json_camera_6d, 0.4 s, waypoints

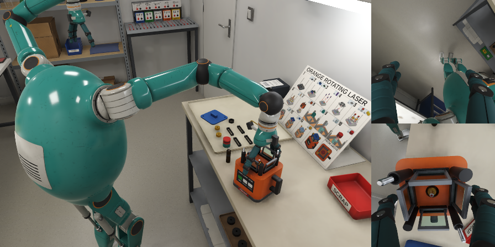R 265 135 956, 2 84 54, 81 -34 49, 126, tips 0 -80 142, 12 79 144, -12 79 144. L -497 -394 1314, 3 83 55, 82 29 -49, 126, tips 0 75 145, 12 -74 147, -12 -74 147. Base. Camera 772, -3 -83 -55
{"right": {"position": [0.265, 0.135, 0.956], "rotation": [-0.592, -0.426, 0.684, 0.806, -0.339, 0.486], "gripper": 0.126, "thumb": [0.000, -0.080, 0.142], "index": [0.012, 0.079, 0.144], "middle": [-0.012, 0.079, 0.144]}, "left": {"position": [-0.497, -0.394, 1.314], "rotation": [0.572, -0.469, 0.674, 0.820, 0.293, -0.492], "gripper": 0.126, "thumb": [0.000, 0.075, 0.145], "index": [0.012, -0.074, 0.147], "middle": [-0.012, -0.074, 0.147]}, "base": [0.000, 0.000, 0.000]}

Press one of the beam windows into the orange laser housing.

{"right": {"position": [0.263, 0.095, 0.929], "rotation": [-0.643, -0.401, 0.652, 0.765, -0.367, 0.529], "gripper": 0.119, "thumb": [0.000, -0.067, 0.145], "index": [0.012, 0.067, 0.147], "middle": [-0.012, 0.067, 0.147]}, "left": {"position": [-0.497, -0.394, 1.314], "rotation": [0.572, -0.469, 0.673, 0.820, 0.292, -0.492], "gripper": 0.126, "thumb": [0.000, 0.075, 0.145], "index": [0.012, -0.074, 0.147], "middle": [-0.012, -0.074, 0.147]}, "base": [0.000, 0.000, 0.000]}
